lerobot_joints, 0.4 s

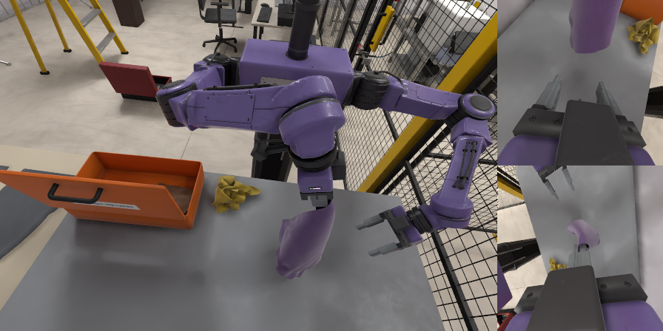R joints 103 9 110 67 -35 -121 16, 521 59 1278, 0 34 -94, 100 0 0, 2. L joints 99 85 67 111 -34 -58 -53, 474 270 1028, 22 -71 -67, -95 -30 0, 67. Torso joints 836. Base. Camera 764 -62 1657, -62 -5 -78, -14 99 4
{"right_j1.pos": 103.4, "right_j2.pos": 8.6, "right_j3.pos": 110.3, "right_j4.pos": 66.7, "right_j5.pos": -35.0, "right_j6.pos": -120.7, "right_j7.pos": 15.6, "right_grip.pos": 2, "left_j1.pos": 99.4, "left_j2.pos": 85.4, "left_j3.pos": 66.7, "left_j4.pos": 110.9, "left_j5.pos": -33.9, "left_j6.pos": -57.7, "left_j7.pos": -53.0, "left_grip.pos": 72, "t1.pos": 835.8, "forward.pos": 0.0, "left.pos": 0.0, "turn_left.pos": 0.0}

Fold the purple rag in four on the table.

{"right_j1.pos": 103.4, "right_j2.pos": 8.7, "right_j3.pos": 110.3, "right_j4.pos": 66.7, "right_j5.pos": -35.1, "right_j6.pos": -120.7, "right_j7.pos": 15.6, "right_grip.pos": 0, "left_j1.pos": 99.4, "left_j2.pos": 85.4, "left_j3.pos": 66.7, "left_j4.pos": 111.0, "left_j5.pos": -33.9, "left_j6.pos": -57.7, "left_j7.pos": -53.0, "left_grip.pos": 72, "t1.pos": 835.8, "forward.pos": 0.0, "left.pos": 0.0, "turn_left.pos": 0.0}
